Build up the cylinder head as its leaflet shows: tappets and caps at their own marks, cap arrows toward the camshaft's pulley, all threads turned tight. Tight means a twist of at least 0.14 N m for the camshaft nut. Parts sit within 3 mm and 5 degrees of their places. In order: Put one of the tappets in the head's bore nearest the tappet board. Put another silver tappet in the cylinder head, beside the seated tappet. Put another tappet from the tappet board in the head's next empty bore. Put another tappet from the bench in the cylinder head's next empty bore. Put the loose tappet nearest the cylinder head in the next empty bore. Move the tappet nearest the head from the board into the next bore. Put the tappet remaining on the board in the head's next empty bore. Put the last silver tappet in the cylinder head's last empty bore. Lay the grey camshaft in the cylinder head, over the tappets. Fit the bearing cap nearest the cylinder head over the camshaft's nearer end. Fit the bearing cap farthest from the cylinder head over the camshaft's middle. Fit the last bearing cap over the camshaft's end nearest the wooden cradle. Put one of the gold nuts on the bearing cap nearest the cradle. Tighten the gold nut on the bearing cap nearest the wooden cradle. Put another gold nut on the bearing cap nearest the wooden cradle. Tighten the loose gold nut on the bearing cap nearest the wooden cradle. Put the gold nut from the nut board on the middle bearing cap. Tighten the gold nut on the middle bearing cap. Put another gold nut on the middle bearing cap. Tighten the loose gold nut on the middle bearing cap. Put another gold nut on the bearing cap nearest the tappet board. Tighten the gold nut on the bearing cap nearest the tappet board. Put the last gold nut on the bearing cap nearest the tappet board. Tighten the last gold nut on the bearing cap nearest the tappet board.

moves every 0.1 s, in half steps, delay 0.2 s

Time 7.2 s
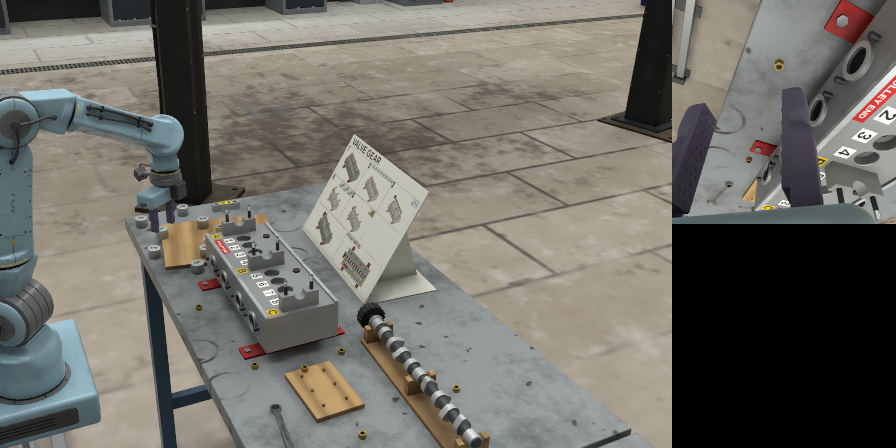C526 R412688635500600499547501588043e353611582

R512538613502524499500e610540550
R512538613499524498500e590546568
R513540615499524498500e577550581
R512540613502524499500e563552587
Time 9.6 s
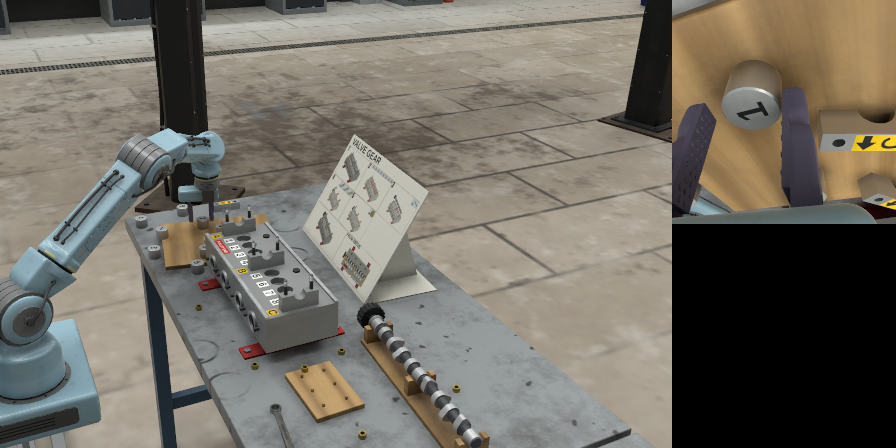C526 R420725717500600500598500518043e398655641

hold
R500500500500500500460
R500500500500500500460
R500500500500500500460
R500500500500500500467
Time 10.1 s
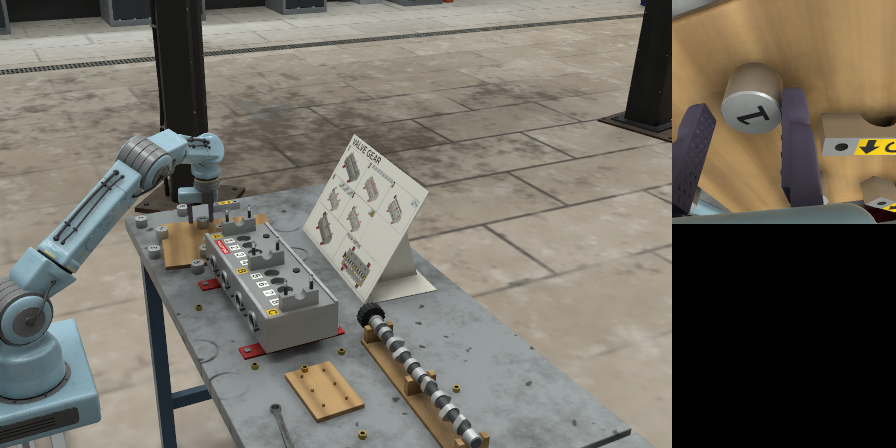C526 R419725716500600500598500518042e398655641

hold
hold
R500496500
R503480497
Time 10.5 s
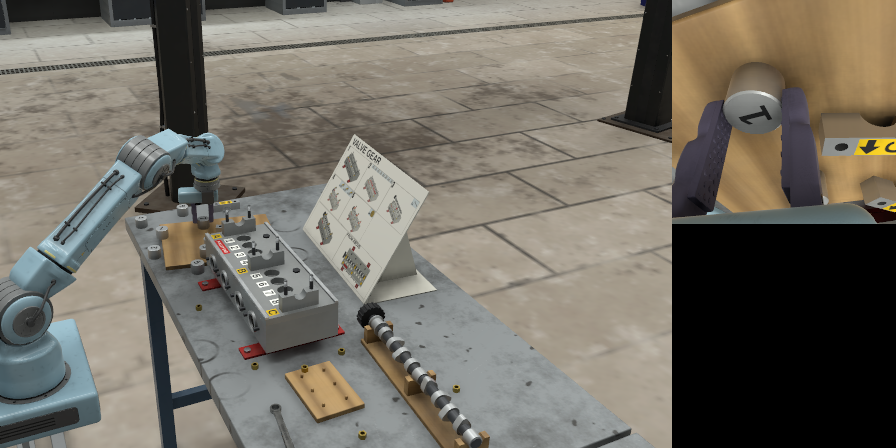C526 R419725716500600500598500518031e398655641

R507462489e502488485
R518452469500496500500
R530446447500494500500
R537440430501492502500
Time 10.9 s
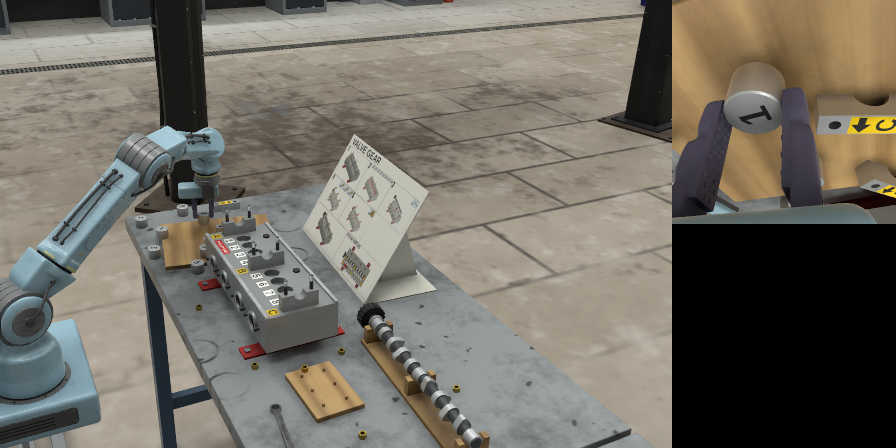C526 R420720715500600500598500518031e398653639

R543438422501490502500
R547434416498490501500
R545434417498492501500e505460434
R544436419500492500500
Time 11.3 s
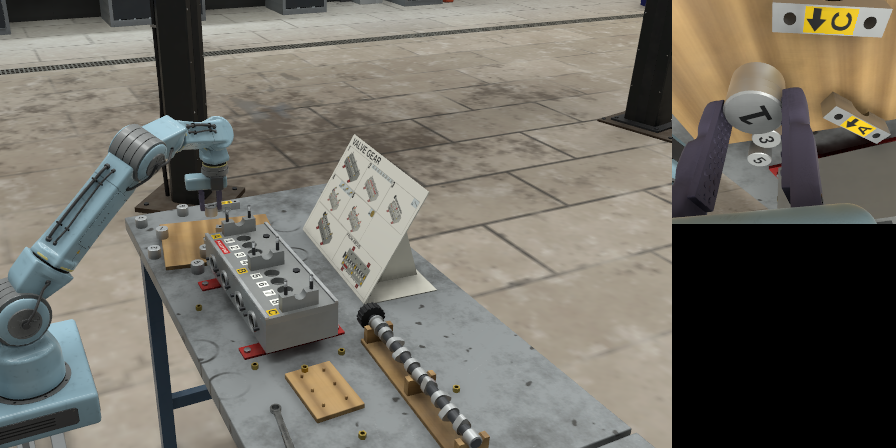C526 R429707699500600500597500525031e399644627

R548436418500490500500
R545434417500490500500
R546436419498490501500
R545438417498490501500
